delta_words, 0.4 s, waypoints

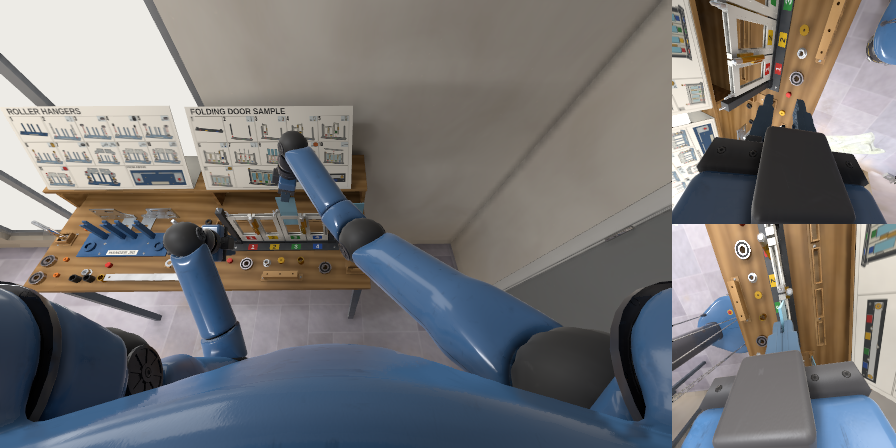R -171 644 509, -26 96 0, -1 0 100, 3. L -324 663 335, 0 92 39, 1 39 -92, 30. Base. Head 0 58. Camera 956, 0 85 53, 100 0 0

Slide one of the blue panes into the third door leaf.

R down 51 near 1 tipaway 0 close 3 L right 0 B500500500
